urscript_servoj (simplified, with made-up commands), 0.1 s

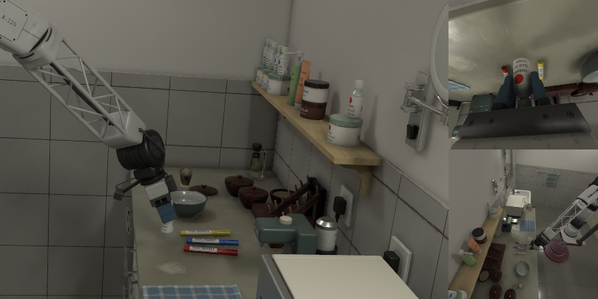R joints -37 4 34 94 -30 31 62, 708 467 81, 43 0 -90, 0 100 0, 30. Camera 546 -1101 713, 18 95 -27, 98 -16 9
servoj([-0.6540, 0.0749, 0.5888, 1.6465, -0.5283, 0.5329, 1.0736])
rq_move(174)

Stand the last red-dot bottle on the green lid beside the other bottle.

servoj([-0.6506, 0.0556, 0.5505, 1.6432, -0.4791, 0.5859, 1.0132])
rq_move(189)
